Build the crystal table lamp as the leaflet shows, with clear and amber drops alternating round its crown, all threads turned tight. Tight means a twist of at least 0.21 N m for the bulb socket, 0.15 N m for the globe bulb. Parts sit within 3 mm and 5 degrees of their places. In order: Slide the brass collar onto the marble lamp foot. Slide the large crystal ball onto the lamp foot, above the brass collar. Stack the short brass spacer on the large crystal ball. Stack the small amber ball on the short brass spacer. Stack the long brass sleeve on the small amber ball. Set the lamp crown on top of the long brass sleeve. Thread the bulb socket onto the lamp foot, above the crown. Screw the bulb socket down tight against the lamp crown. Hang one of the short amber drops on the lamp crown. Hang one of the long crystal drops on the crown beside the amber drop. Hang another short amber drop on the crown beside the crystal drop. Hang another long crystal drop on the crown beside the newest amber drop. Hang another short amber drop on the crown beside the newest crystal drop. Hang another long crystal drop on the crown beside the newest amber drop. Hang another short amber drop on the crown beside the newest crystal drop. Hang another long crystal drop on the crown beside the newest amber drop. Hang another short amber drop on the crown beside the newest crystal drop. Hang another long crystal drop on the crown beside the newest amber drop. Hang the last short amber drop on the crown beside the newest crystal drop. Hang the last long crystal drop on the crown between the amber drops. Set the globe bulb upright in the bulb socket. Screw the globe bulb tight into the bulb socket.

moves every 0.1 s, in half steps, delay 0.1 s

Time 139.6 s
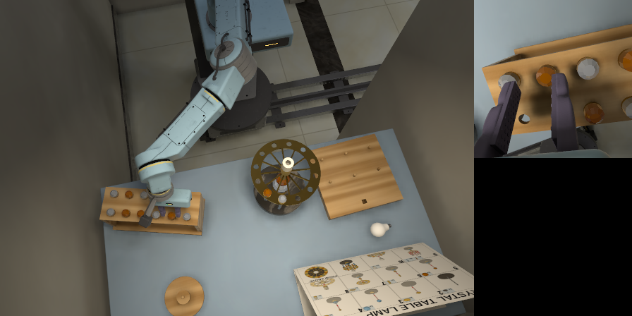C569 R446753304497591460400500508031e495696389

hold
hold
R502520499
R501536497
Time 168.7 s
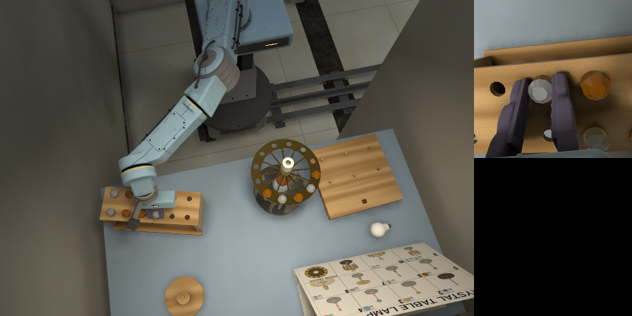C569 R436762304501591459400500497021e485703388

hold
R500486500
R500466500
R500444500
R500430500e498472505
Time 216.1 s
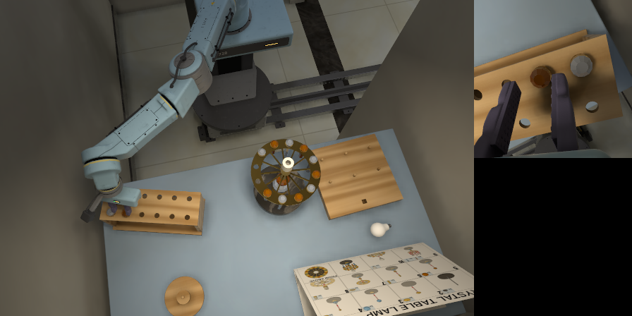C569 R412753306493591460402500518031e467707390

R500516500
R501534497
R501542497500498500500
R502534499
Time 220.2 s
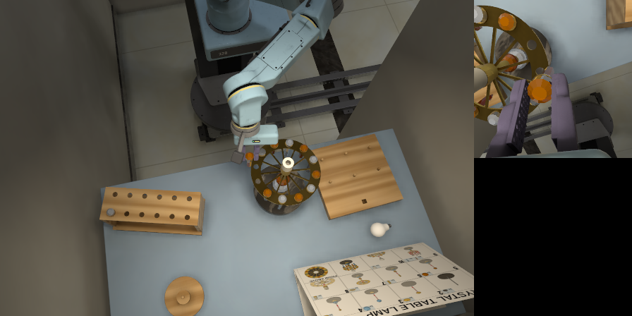C569 R506718334501591459400500497021e552674423

R510498502
R500500500
hold
hold
hold
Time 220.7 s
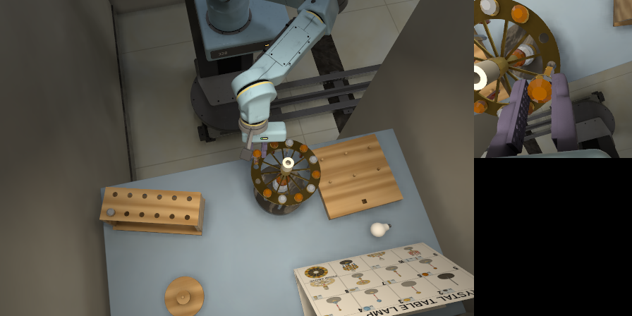C569 R508718334501591459400500497021e552674423

R500516500497500499500
R500532500497500497500
R502538499497500497500
R500538500
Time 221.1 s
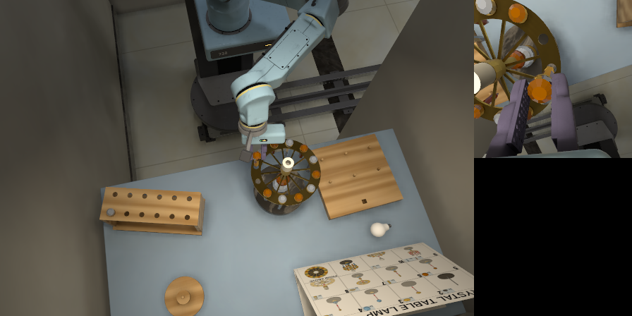C569 R509724334502591458400501497021e554676423

R500544500e512528493
R500554500e513536490
R499558498
R500554500
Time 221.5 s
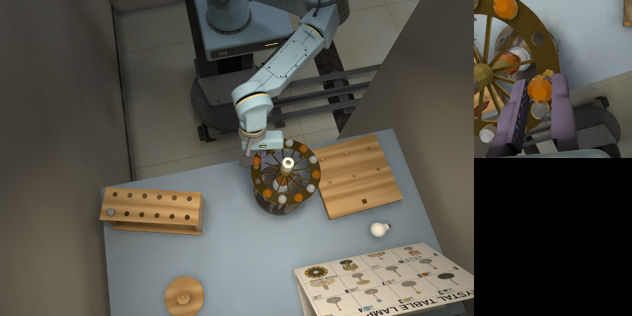C569 R509735334503591458400502497021e556683421

R498540501
R500528500
R500514500
R500504500500500500510
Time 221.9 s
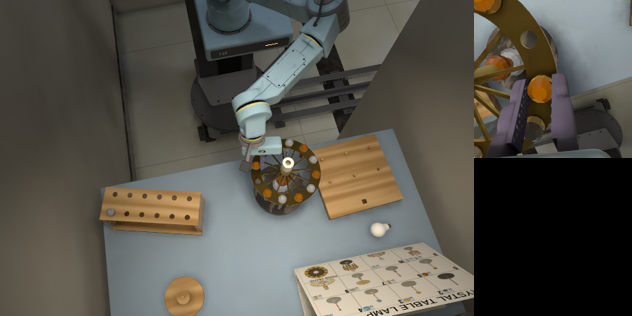C569 R509741334503590457400502497021e557686420

hold
hold
hold
hold
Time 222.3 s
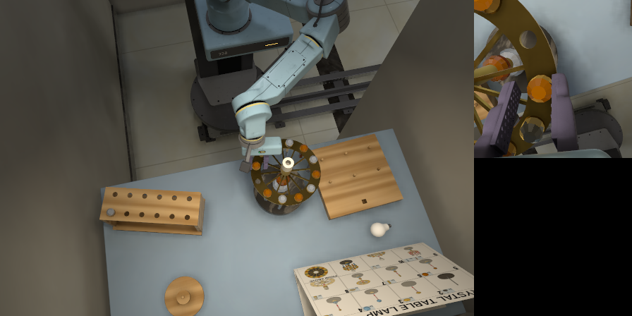C569 R509741334503590457400502497031e557686420

hold
R496484500
R491466499
R483444496
R473432492500502500500
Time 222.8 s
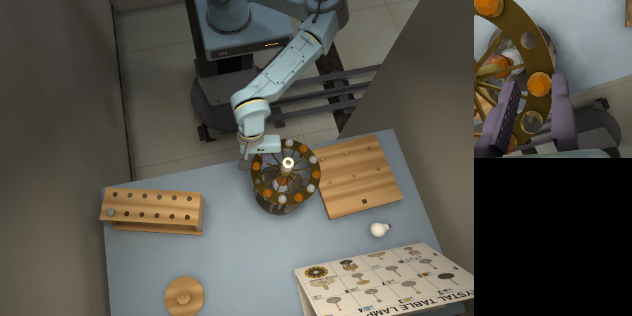C569 R507734334502590457400501497031e555681420

R442446485500508500500e461478479
R414468479498510501500e449494460
R399492475499512503500
R396504474498512501500
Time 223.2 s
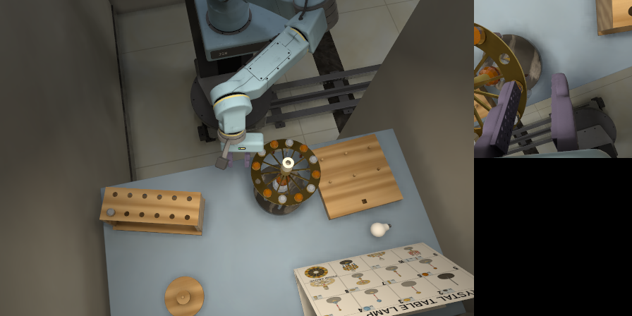C569 R490726330499590457400501505031e544679413

R398514473498512501500
R396520474498512501500
R397526476498512501500
R401530474498510501500e434534456
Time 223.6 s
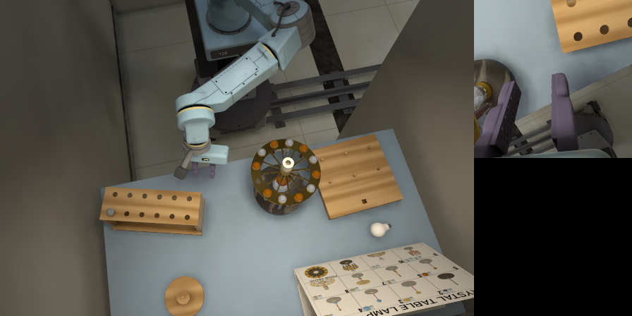C569 R467730324494590456401500514031e529682402

R401534474496510502500e431542455
R401538474496512502500
R401538476498512501500
R403538475498512501500
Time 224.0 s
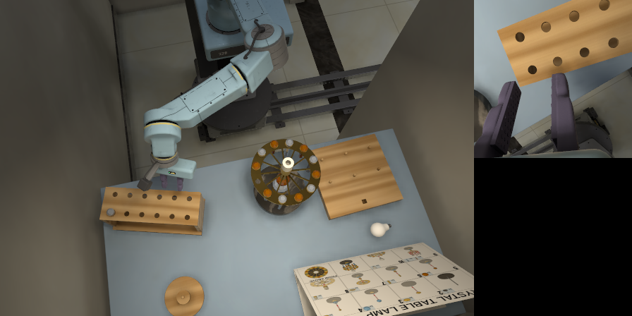C569 R445738318490589456402500522031e512691393

R404538477496512502500
R401538476496512502500e415548477
R401536476496510502500e408546482
R403534475496510502500e407544489
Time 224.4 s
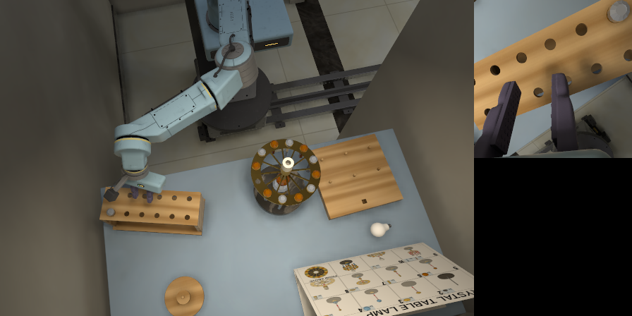C569 R423746313485588455405500531031e493700388

R404530477496510502500e400546494
R409528479496508500500
R428522484496506500500
R450514488
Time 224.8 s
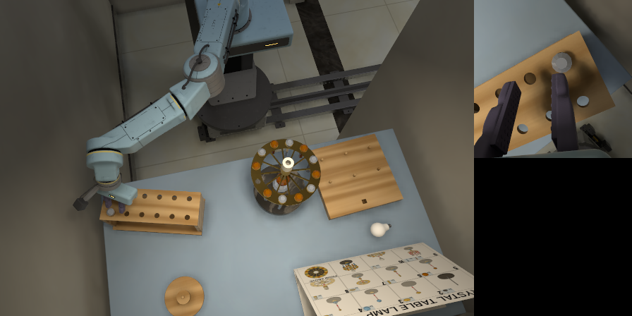C569 R404752309482587454407500537031e472709389

R477508492498502501500
hold
hold
hold
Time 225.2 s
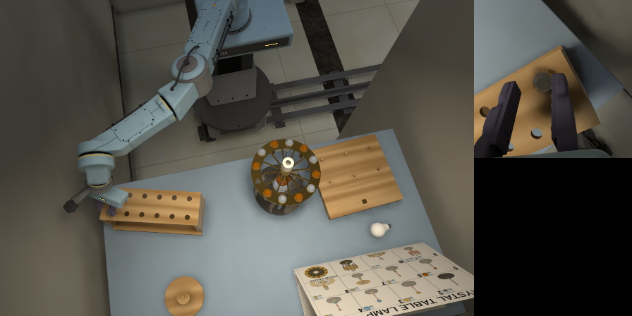C569 R401753308481587454408500538031e468710389

hold
R499498498
hold
hold
hold
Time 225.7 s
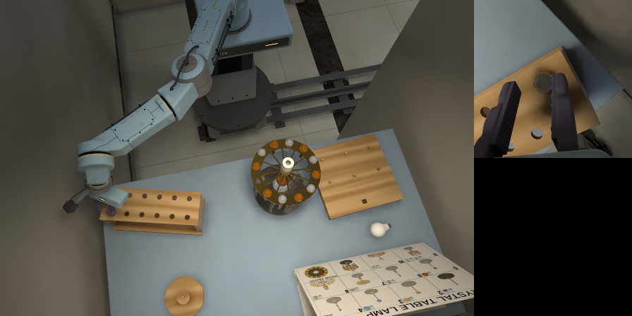C569 R401753307481587454408500538031e467710389

R500518500
R502536499
R501542497
R502536499
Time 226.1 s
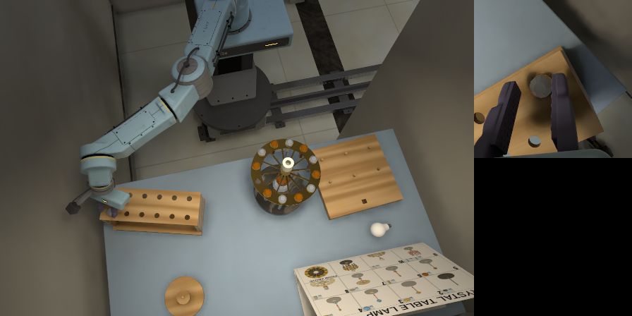C569 R401759307481587454407500538031e468713389

R502520499
R507506497
hold
hold
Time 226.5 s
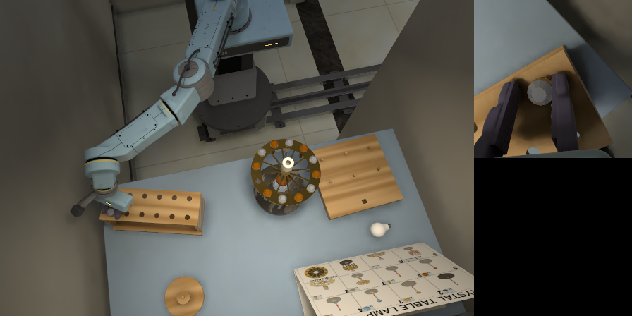C569 R402762307481587454407500538031e468715389

R500500500501500502469
hold
hold
hold
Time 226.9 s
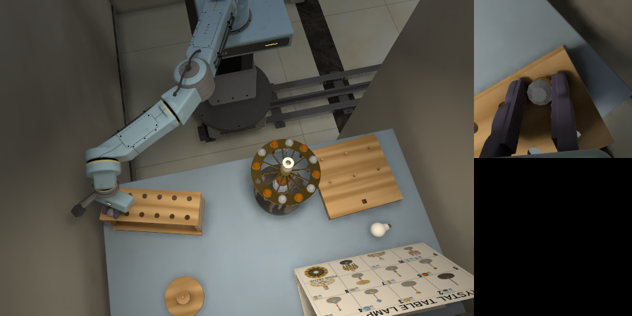C569 R402762307481587454407500538022e469715389

hold
hold
hold
hold
R500484500
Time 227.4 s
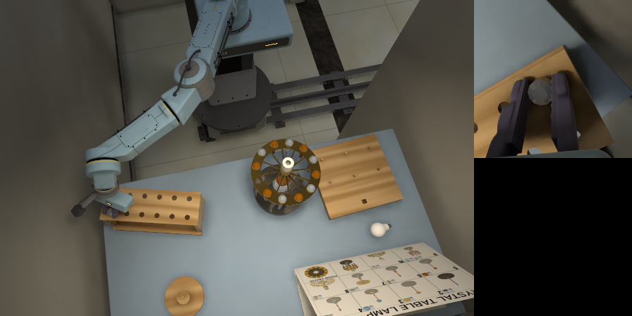C569 R402762307481587454407500538021e469715389

R500466500
R500444500
R500430500
R500420500e490464506
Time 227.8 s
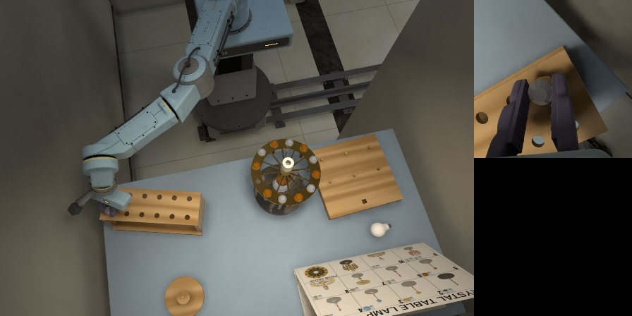C569 R402753307481587454407499538021e468708389

R500418500e486464508
R504416500e488462507
R514418503
R545426505502494499500
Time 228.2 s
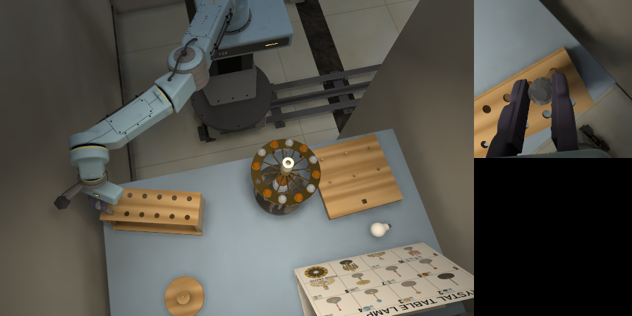C569 R403735307481587454407500538021e467700391

R576436510502490499500
R593450511502486499500
R600462513504480498500e592462503
R602472516504478498500
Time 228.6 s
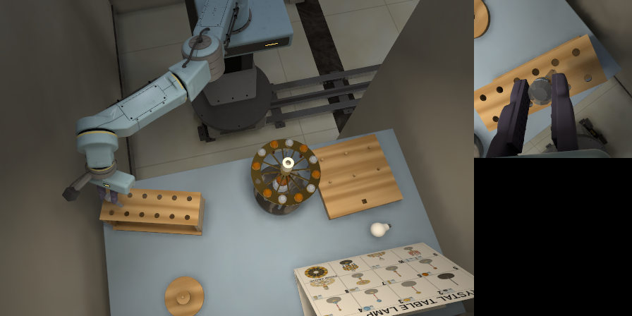C569 R419722309485587453404500529021e485690391

R606478515504478498500
R608482516504476500500
R608486514503476501500e584472519
R608488514502478499500e579476524
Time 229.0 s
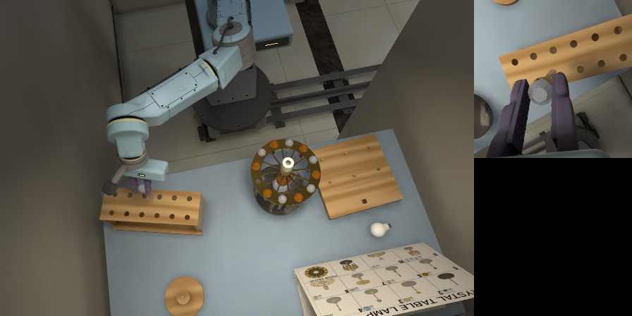C569 R442717313494588453401499512021e504682395

R610490515501478497500e576474527
R610488515501476497500e571474531
R608488514500476500500
R606488515500478500500
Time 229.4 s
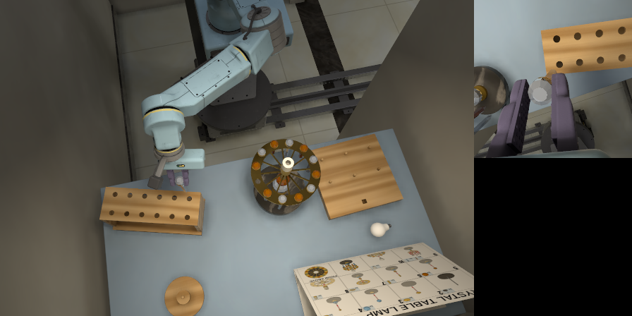C569 R466714316503588453400500494021e520676402

R606488515500478500500
R608488514499478498500
R608488514497478499500e556486535
R601486514497478499500e551490535
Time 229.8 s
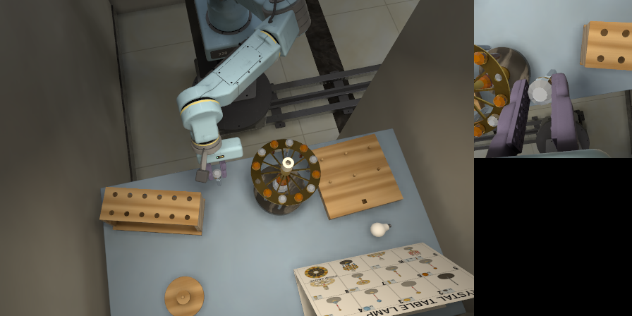C569 R490712319511588453403500477021e533672410

R594488513497480499500
R573490509497484499500
R552494506497488499500
R527498502
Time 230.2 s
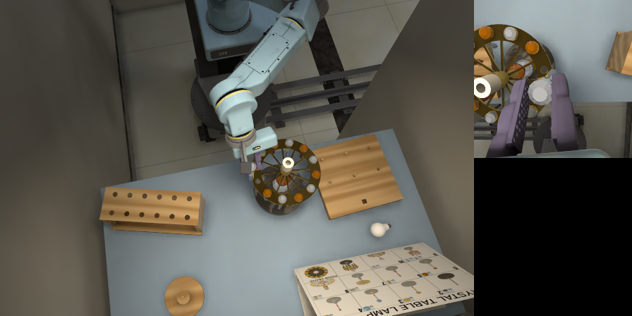C569 R508709322518587453407500464021e540670416

hold
R500500500
hold
R500502500
R501516502
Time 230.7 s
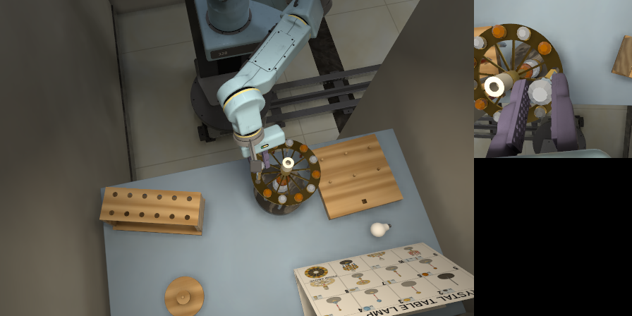C569 R511709322519586453407500463021e541670417

R499532503501500502500
R499538503
R500538500
R500544500
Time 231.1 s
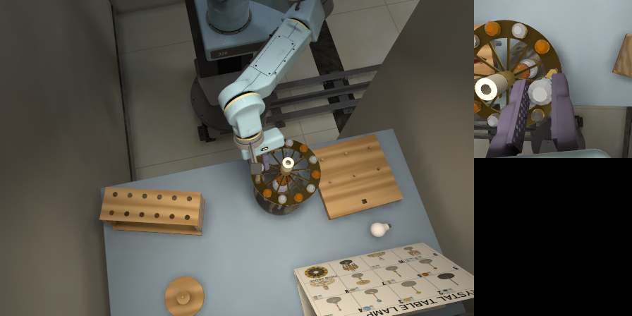C569 R510716322518587454407500463021e543672416

R500554500e513530490
R500568500e515538489
R500576500e514540488
R500570500
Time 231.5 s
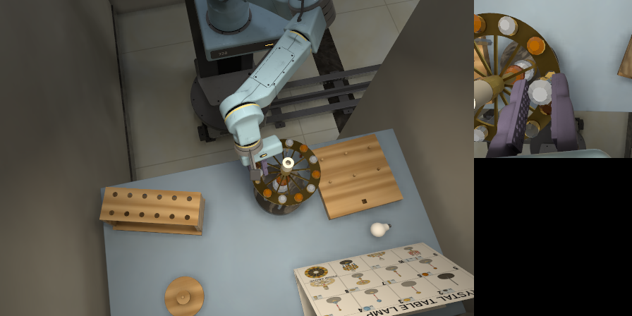C569 R511729322518587454407500463021e546680414

R498558501
R499540503
R500526500
R500512500
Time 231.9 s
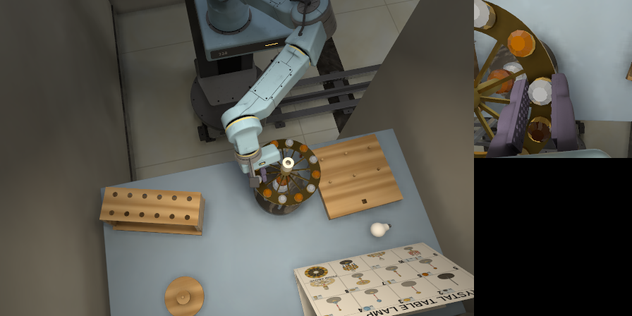C569 R511740322518587454407500463021e547685412

R498504501500500500510
hold
hold
hold
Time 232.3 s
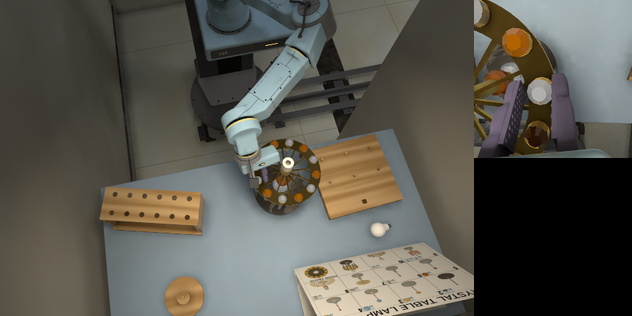C569 R510741322518587454407500463031e547685412

hold
hold
R497488499
R495474498
R497456497
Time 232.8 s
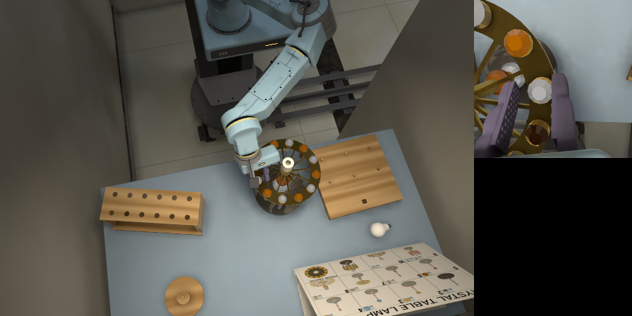C569 R510739322518587454407499463031e546683412

R504440498
R514426503e498468516
R526420506e505470522
R535424507e505468522
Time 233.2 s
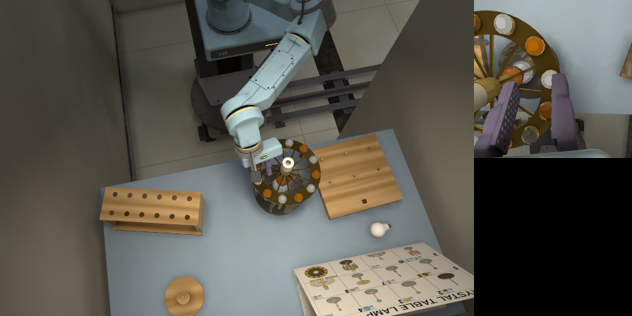C569 R513723323518587454407500463031e546676416

R535434507e505472522
R528450506e508482518
R520466502
R511482500
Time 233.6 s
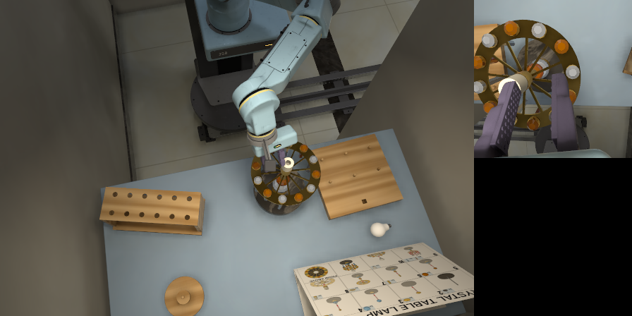C569 R519712324518587454407499463031e547672420

hold
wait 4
R501502502
hold
hold
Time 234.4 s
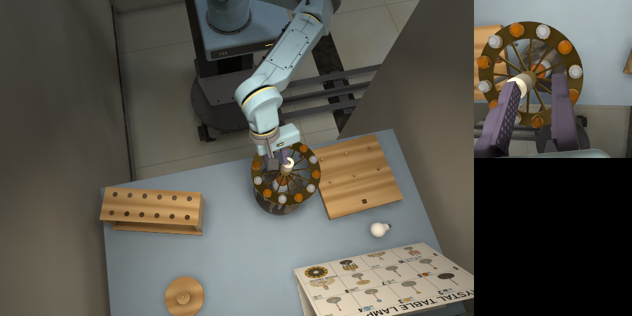C569 R519711324518587454407500463031e547671420

hold
B500501500
B500508500
B500520500
B500534500
